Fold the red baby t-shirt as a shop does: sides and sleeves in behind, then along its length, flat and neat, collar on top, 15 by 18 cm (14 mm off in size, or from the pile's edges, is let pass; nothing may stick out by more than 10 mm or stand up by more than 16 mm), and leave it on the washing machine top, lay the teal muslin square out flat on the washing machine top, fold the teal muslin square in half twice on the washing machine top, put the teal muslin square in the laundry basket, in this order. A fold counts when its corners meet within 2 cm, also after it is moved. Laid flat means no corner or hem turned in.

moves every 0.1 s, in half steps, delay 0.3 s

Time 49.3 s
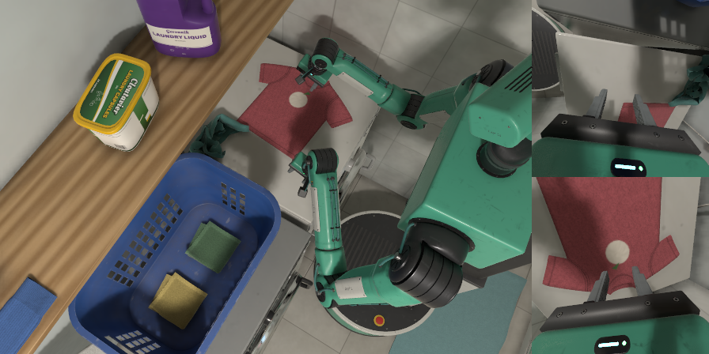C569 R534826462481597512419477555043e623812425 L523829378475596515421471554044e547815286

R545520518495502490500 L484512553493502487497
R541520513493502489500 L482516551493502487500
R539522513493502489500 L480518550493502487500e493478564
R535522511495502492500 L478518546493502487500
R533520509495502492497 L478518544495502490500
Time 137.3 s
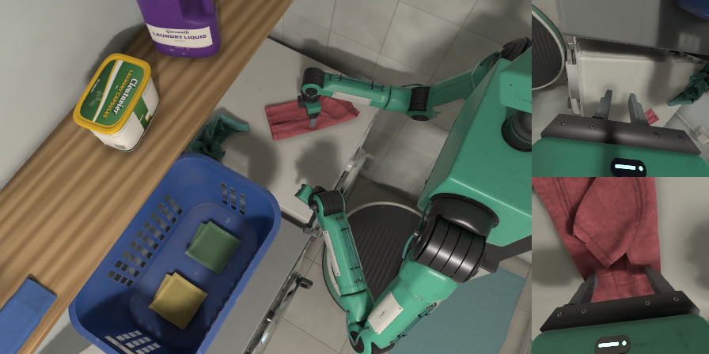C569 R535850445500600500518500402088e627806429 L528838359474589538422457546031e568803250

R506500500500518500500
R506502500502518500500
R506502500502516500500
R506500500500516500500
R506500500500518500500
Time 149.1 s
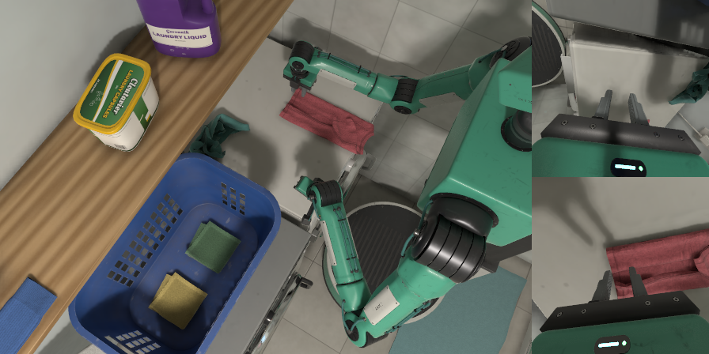C569 R525839462500600500586500449032e613800433 L528836368477591535421462547031e565806259

R504500502 L498492546497500494500
R504498502 L498494548497500494500
R504498502 L498494550497500494500
R504500502 L498494552497500494500
R504500502 L496494554497500494500
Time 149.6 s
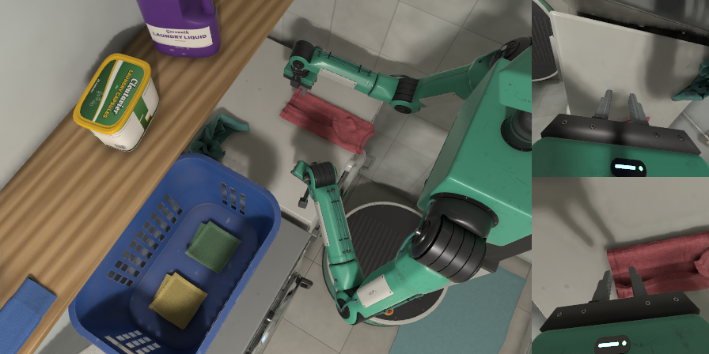C569 R526839463500600501586500449032e613800434 L527835379482593532419467548031e560809274

R504500502 L496496554497500492500
R504500502 L495496556497500492500e488496571
R504500502 L495496556495500494500e490494571
R504500502 L493496558495500494500
R504500502 L493498556497500492500
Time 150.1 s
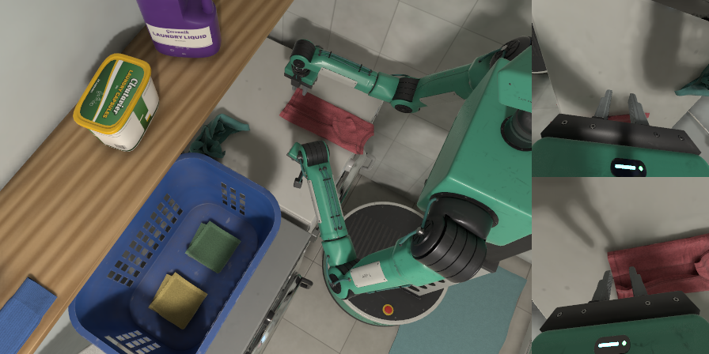C569 R526840464500600500586500449032e614800434 L525834395489595528417476550031e556809291

R504500502 L493498556497500492500
L491500557497500494500
R502498500 L489500559497500494500
R502500500 L489500557497500494500
R502500502 L489500557497500494500
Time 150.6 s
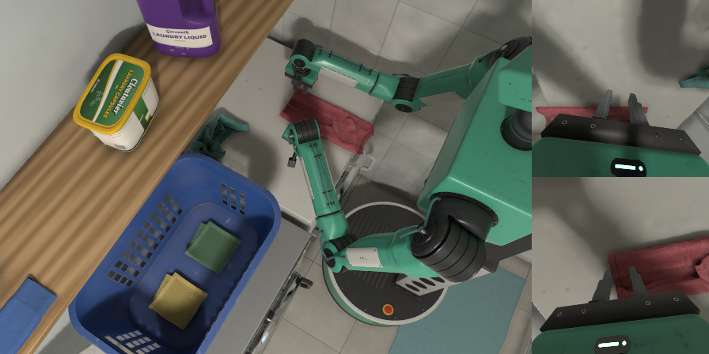C569 R527840465500600500586500449032e614800434 L523834411495597524415483551031e553805309

L489502555497500494500
R504498500 L489504555499500494500
R504500500 L490504551498500496500
L492504548498500496500
R502500498 L494504546496500496500
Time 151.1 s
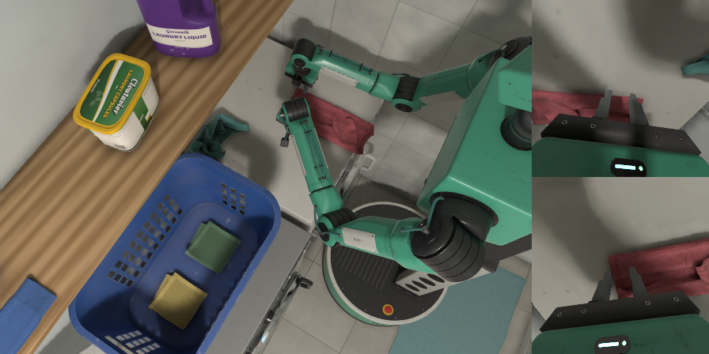C569 R527841466500600500586500449032e614800435 L520835425501598521415490551031e549798326

R502502500 L495506542497500494500
L495506540
R502500500 L497508534498498496500
R502500498 L500510530498498496500
R502502498 L500514526496500498500
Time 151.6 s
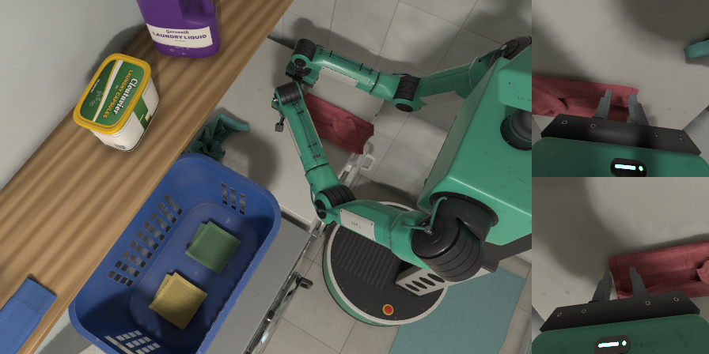C569 R527842466500600500586500449032e615800435 L518837437506598518414495552031e547790340

R502504498 L500520524
R502504500 L500522520498500498500
R502504500 L501520516498500498500e488466529
L501510508
hold
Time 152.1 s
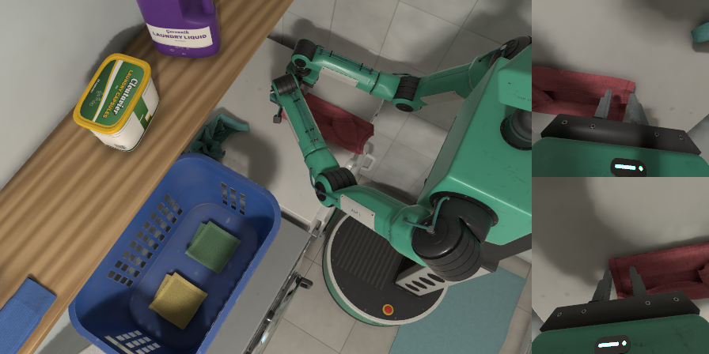C569 R527843467500600500586500449032e615800435 L517842445508599515414499551031e547782349

hold
hold
hold
hold
R500498496
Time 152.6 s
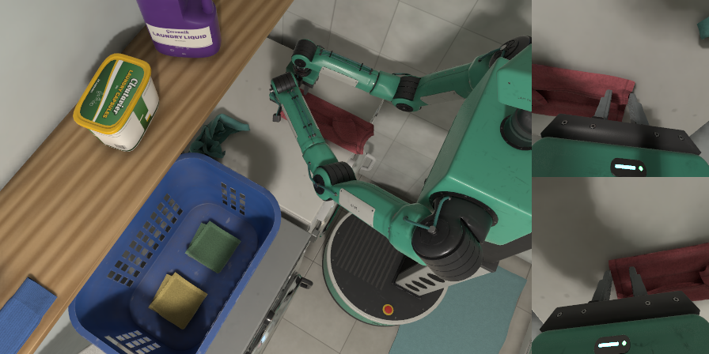C569 R527843467500600500586500449032e615800435 L517844446508599515414500551031e546780351

L500496496
hold
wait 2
R500498498e487500485
Re479504466
R499498494e474504456
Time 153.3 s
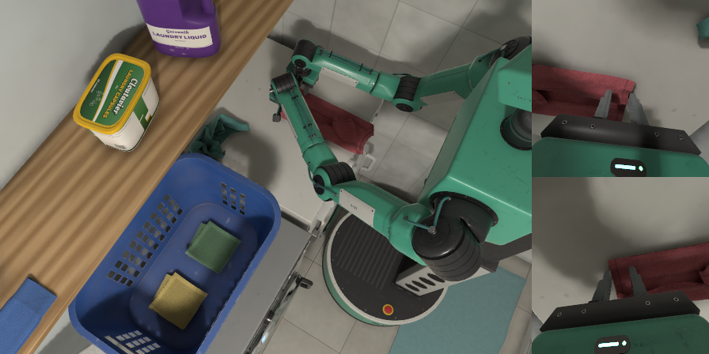C569 R527843467500600500586500449032e615800435 L517844446509599515414500551031e546780351

R500496494500498500500e473502458
Re480500472
R502498498500500500500
hold
hold
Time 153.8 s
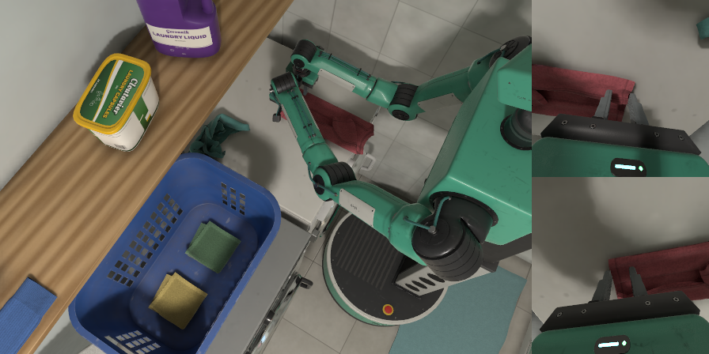C569 R527843466500600500586500449032e611802425 L517844446509599515414500551031e546780351

hold
R500502498 L500502496
R500510498 L500510496
R500516498 L500514496
R500516498 L500516496
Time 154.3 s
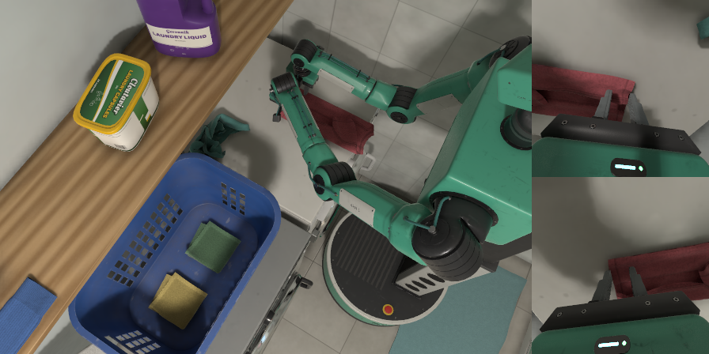C569 R527843467500600500586500449032e610802425 L517844446508599515414500551031e546780351

R502514496 L502514496
R502512496 L502510496e493490507
L500506496
R500500498
hold
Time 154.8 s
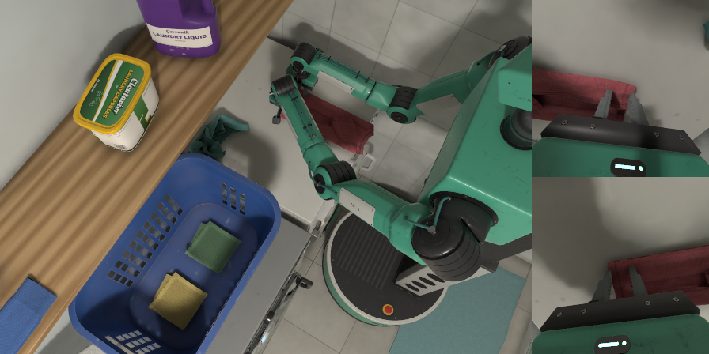C569 R527848467500600500586500449032e611802425 L518849446509599514414500551031e546780351

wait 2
R502500498 L502498498
R500502498 L502500498
R500504498 L502502498
R500502496 L502504496
R502504496 L500502496
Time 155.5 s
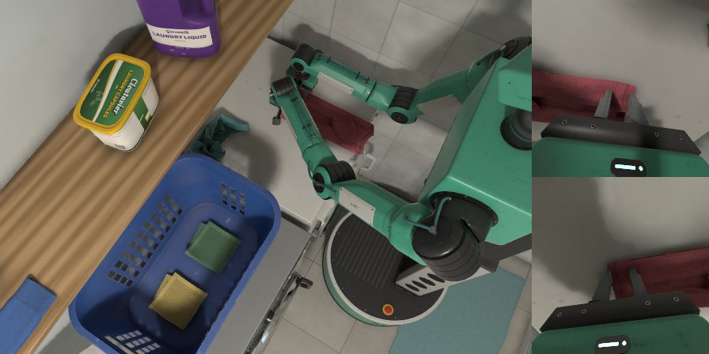C569 R527849467500600500586500449032e611802425 L517849446509599515414500551031e546779352

L500502496
R502502498 L502502498
L502502498
R500502498
L500502496
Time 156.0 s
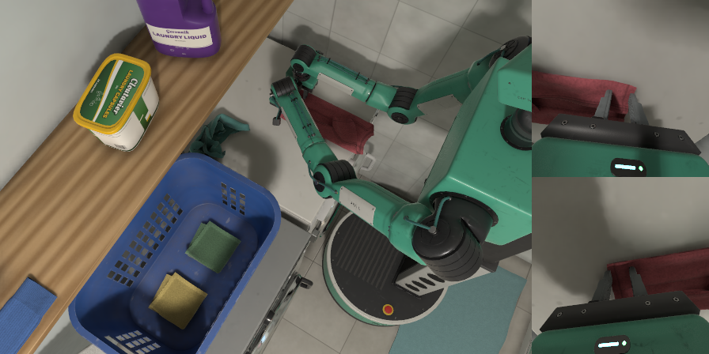C569 R527850467500600500586500449032e611802425 L517850446509599515414500551031e546779352

hold
R502502498 L502504498
hold
hold
hold
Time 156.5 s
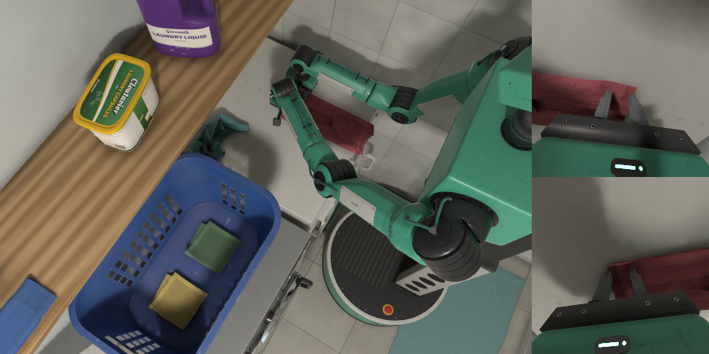C569 R527850467500600500586500449032e611802425 L517851446508599515414500551031e546778353

R500502498500500500495 L502502496500500500496
hold
hold
hold
R502502498500500500495 L500502496500500500496
R504502496 L502502496
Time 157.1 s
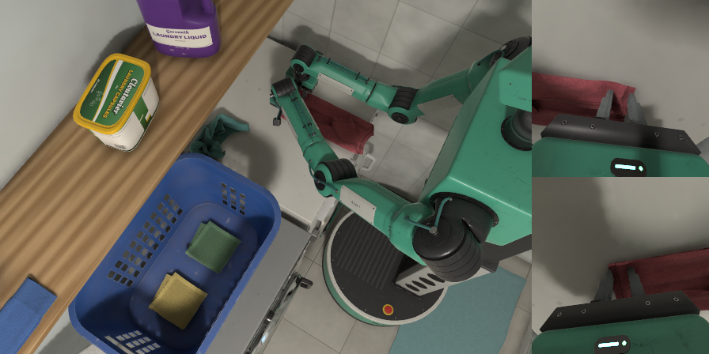C569 R527850467500600500586500449027e611802425 L518851446509599515414500551027e546778353

R506504497500500500495 L504502494500500500495
R506504495 L506502495
R506502495500500498495 L506502495500500500495
R506502495 L507502493
R506504495500500500496 L505504492500500500496
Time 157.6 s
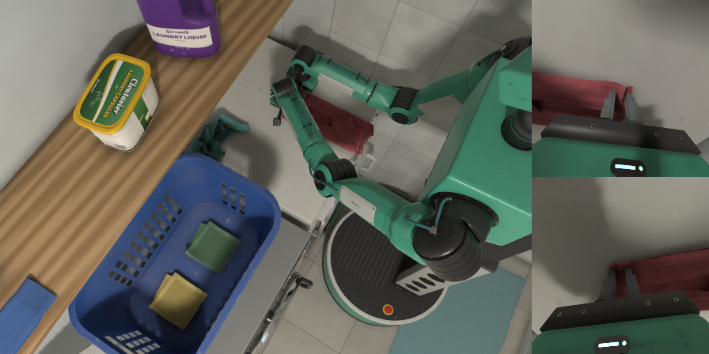C569 R527850466499600500586501449018e612802425 L518851446509599515414500551019e546779353

R506504495 L505504492
R506504495500500500495 L505504492500500500495
R506504495500500498495 L505502492500500500495
R506504495 L504504494
R506504495 L506504495
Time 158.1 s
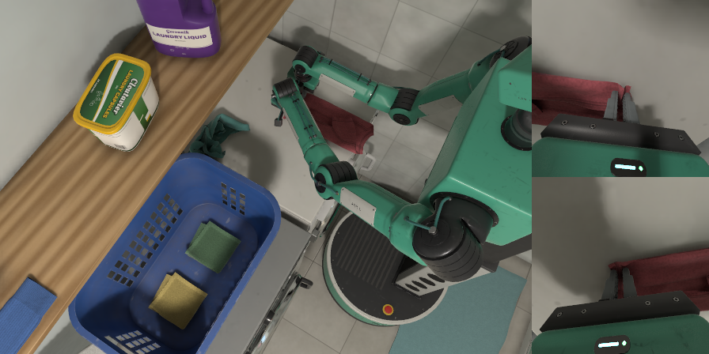C569 R528850466499600500586501449005e613803424 L519851446509599515414500551005e547780351

R508504495 L507504493
R506502495498500500490 L507504493500500500490
hold
R502504496
L502502496
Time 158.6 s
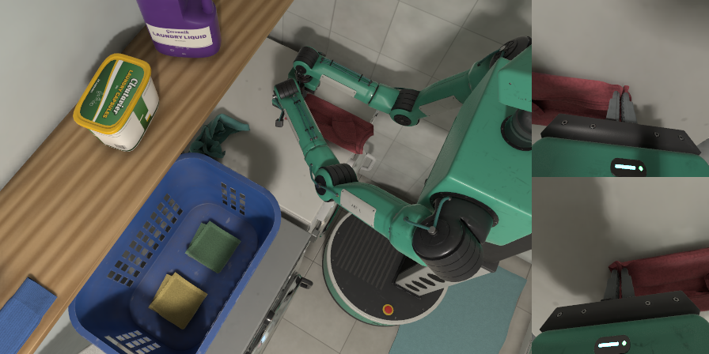C569 R530850465499600500586501449005e613804424 L520851445508599515414499551004e547782350

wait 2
R504496496502500500500 L504494494500500502500
R508486495504500502500 L507484493502500504500
R509478493504500504500 L509478493504498504500
R511472491503500506500 L509472491504500504500
R511470491503500506500 L511470491503500506500
R511468491505500506500 L513468491503500506500
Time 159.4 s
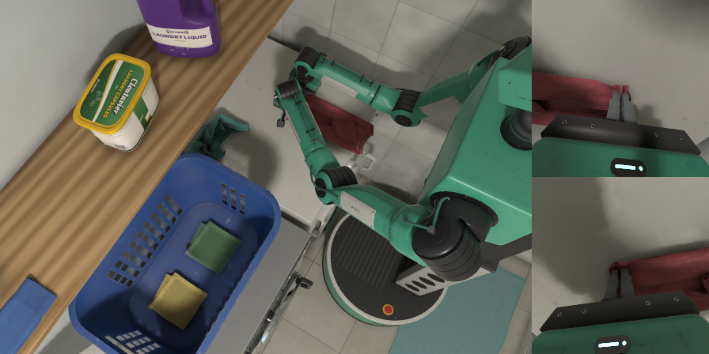C569 R530848465498600501586502449005e616805423 L521849445507599516414498551004e547784347

R513470489505500508500 L515470489505500508500
R515468487505500508500 L515468489505500510500
R519468488507500511500 L519468488507500511500
R519466486507500511500 L521466486507500511500
R521468484507500511500 L523466484507500511500
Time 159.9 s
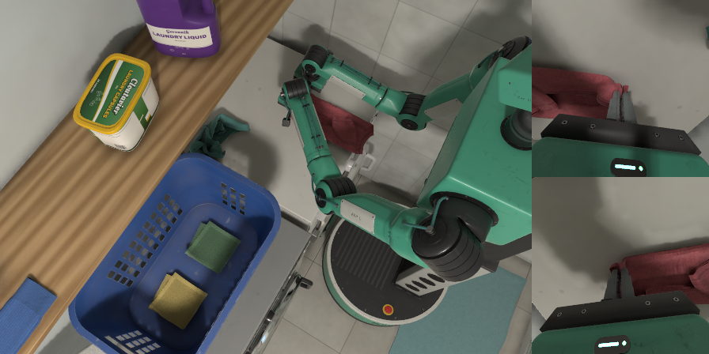C569 R533841463491599505586510449005e621807420 L524842443500598520415490551004e548789341

R523466484507500513500 L523466484507500513500
R526466482509500513500 L526468482507500513500
R526466482509500513500e532512477 L528468482507500513500
R528468480509500515500 L528466480509500515500
R530468480509500515500 L530466480511500515500
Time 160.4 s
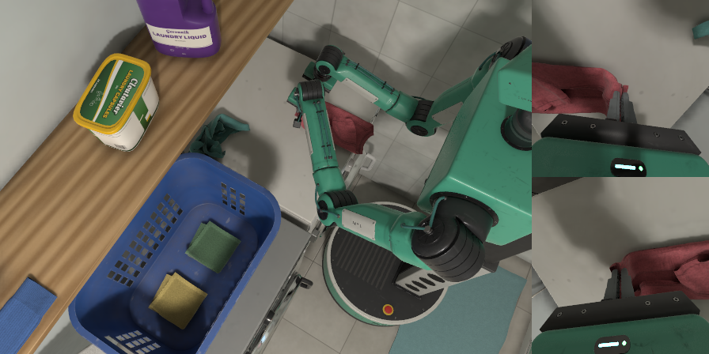C569 R540832459480597512583524450004e631811416 L530833439489596526416477550004e550795333

R532466479511500515500 L534466481509500517500
R532468479511500515500 L534468479509500517500
R534472477509500517500 L536472479509500517500
R534476475509500517500 L536476477511500515500
R536480475511498517500e563504465 L538480475511500517500
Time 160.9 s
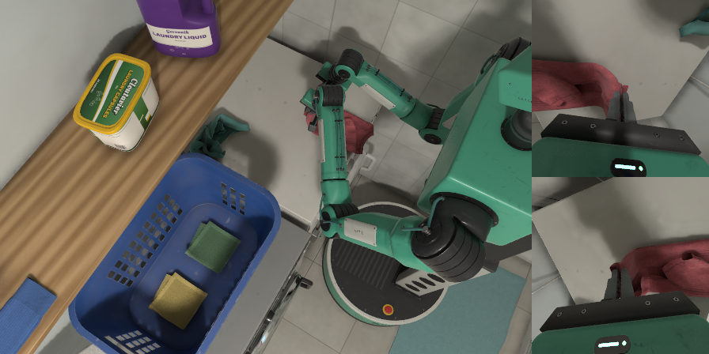C569 R547824455468593520580537452004e643814410 L537825435477592533420463548004e552800326

R538484473512498519500 L540482473510500519500
R540488473512500519500 L542488473510500519500
R542494473510500519500 L542494475510500519500
R540504473511500517500 L540504475511500517500
R538512475511500517500 L538512475511500517500
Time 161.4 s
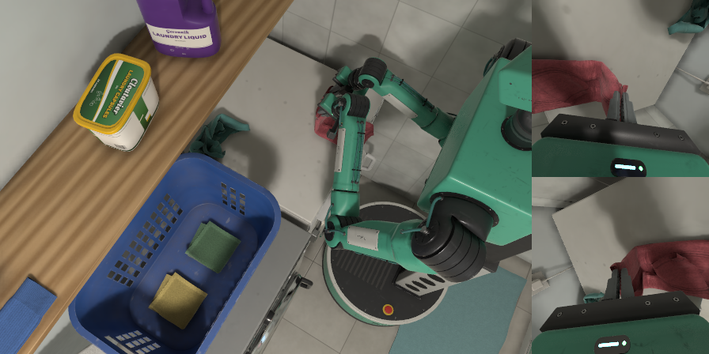C569 R557819449454584528573554457004e661814401 L547819429463583541427447543004e556804318

R536520475511500517500e582478453 L538520475511502517500
R536524475511500517500e580474452 L536524477509500517500
R536526477509500515500e574472456 L534526479509500515500
R532524479509498515500e565470463 L532526481509500515500
R530526480509498513500 L528526482507500513500
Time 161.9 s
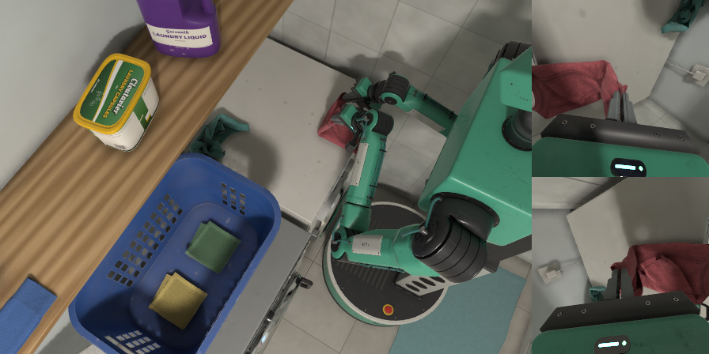C569 R567822443442573535563568462004e683809389 L557822423451572549437432538004e560808309

R528530482507500513500 L528530482507500513500
R526530482507500513500 L526530482507500513500
R523526484507500511500 L523528484507500511500
R523526484507500511500 L523526484505500508500
R523526486505500510500 L521526486505502508500
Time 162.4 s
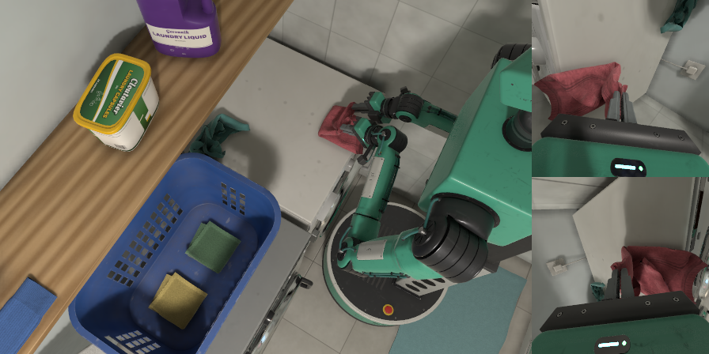C569 R575830438433562540553578468004e698802380 L566831418442561554447422532004e565811302

R521526486505500508500 L519526486505500508500e505502488
R519522486505500506500 L519522488505500508500
R519520488503500506500 L519520488503500506500
R517518489503500506500 L517520487503500506500
R517518489503500506500 L515518489503500506500
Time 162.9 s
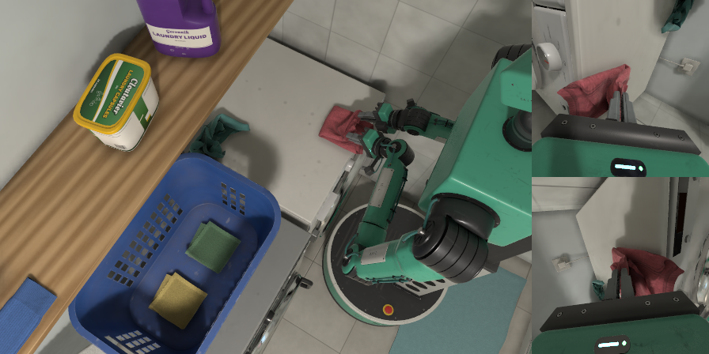C569 R580836435429555543547583472004e705796373 L571837415438555556452417528004e567812298

R513516489503500506500 L515514491
R509508493 L508508495502500502500
hold
hold
hold
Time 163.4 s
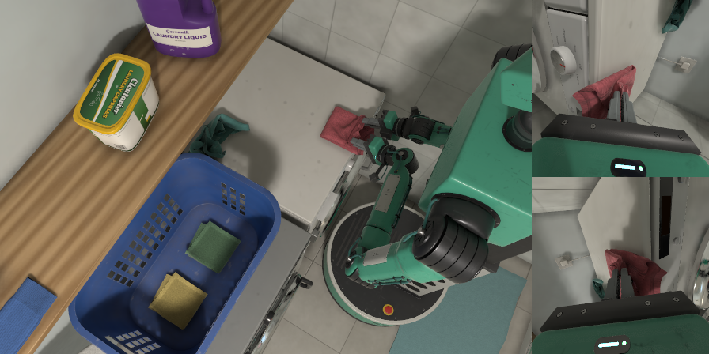C569 R584841432426550545543587474004e707793369 L575842412436550558456414526004e570812296

hold
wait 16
R502502498 L502504496502500502500
R504506496502500502500 L506508495502500504500
R508510495504500504500 L509510493502500504500
R511510493504498504500 L511510493504500504500
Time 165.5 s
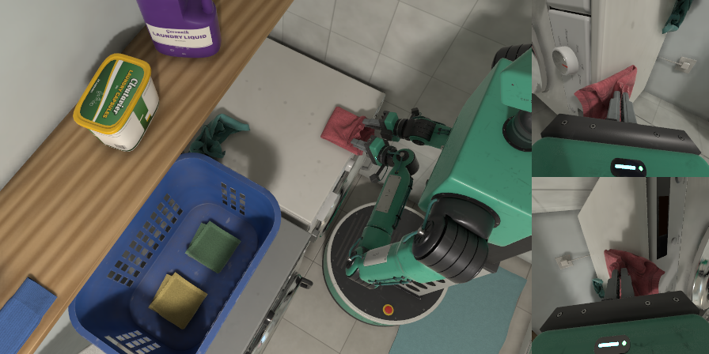C569 R584841432426550545543587474004e707793369 L574842413436550558457414526004e570812296

R511510493502498504500 L511514491504500504500
R511510493502500504500 L513514491502502504500
R511510493 L511510493502500504500
R509508493502500502500 L508508495
R506504497502500502500
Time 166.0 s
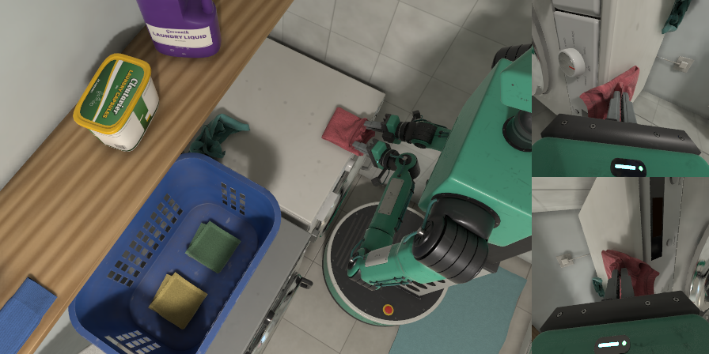C569 R586844431424547545540588476004e708791367 L577846411434546559460411524004e572813295

L502500498
hold
hold
hold
R500498498
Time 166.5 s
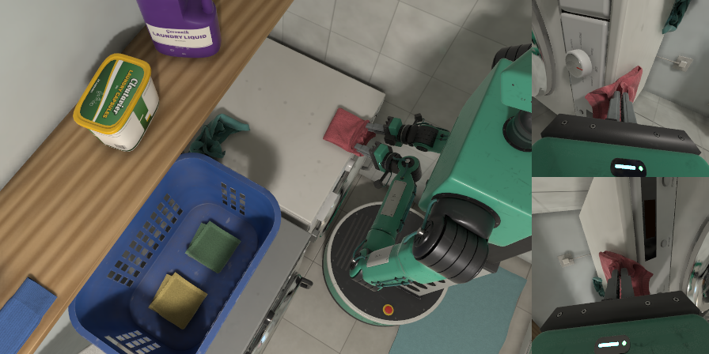C569 R588846431423546546539589477004e708791365 L578847410433545559461411523004e573813295

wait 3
R498494500500500500510 L498494500500502500510
R496490500500500500523 L498490500502502500523
R496488500 L496488502
R496488500500500502510 L498488500500500500510
R500490500 L500490500
R502490498500500500505 L502492498500500500506
R506492495 L506492495
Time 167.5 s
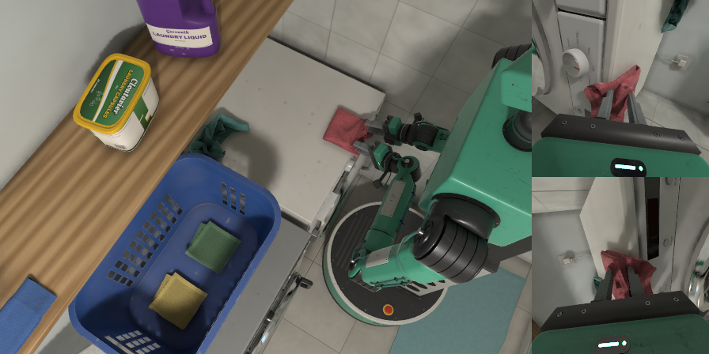C569 R587844431423545545539589477037e708791366 L577845411434544560461411523037e572813295

R511492491500500500506 L513492491500500500505
R517494489 L517494489
R519494488 L519494488500500500503
R517496487 L517496487e502500496
R517496489500500500503 L517498489
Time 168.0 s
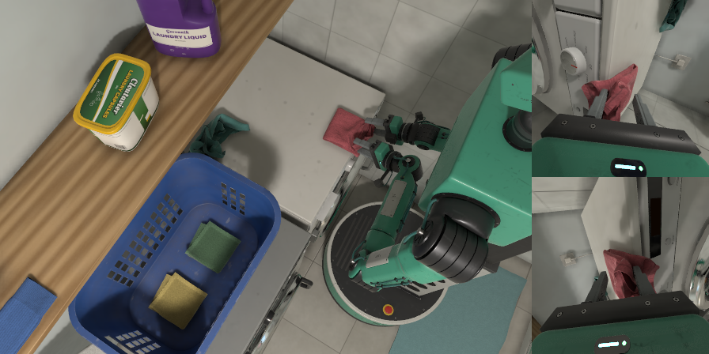C569 R589842430423545545539589477048e710789365 L580843410434545560461411523048e573813294

R517498489 L515498489
R515498489 L515498489
R515498489 L515498489
R517498489 L515498489500500500503
R517498489 L517498489
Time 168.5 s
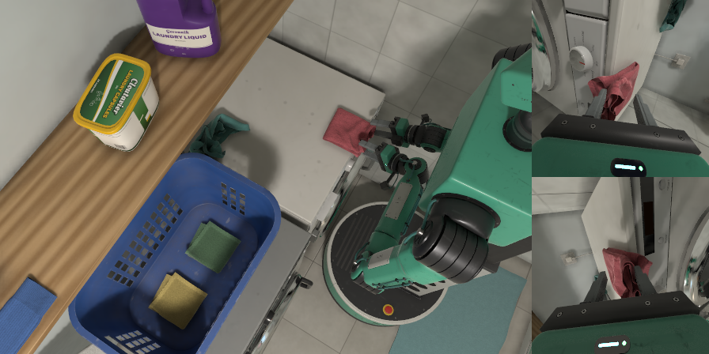C569 R593842427423546545539589477051e713785362 L583843407434545560461411523051e574813293

R515498489500500500503 L515498489
R513498489 L515498491
R513498491 L513500491
R513498491 L513500491
R513498491 L513500491
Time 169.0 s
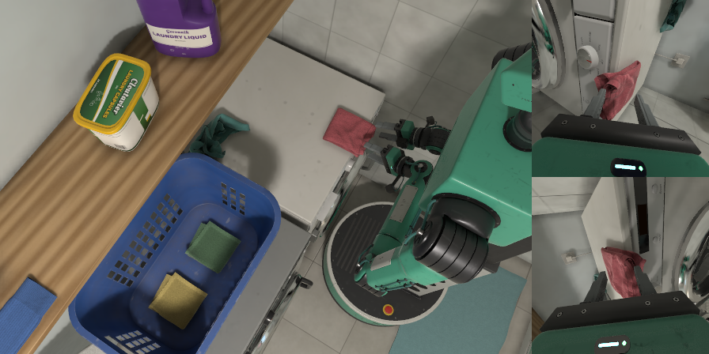C569 R597841425423546545539589477054e716781360 L587842405434545560461411523054e577814291

R513500491 L513498493
R511500493 L511498493
R509500493 L509500493
R508498495 L509500493
hold
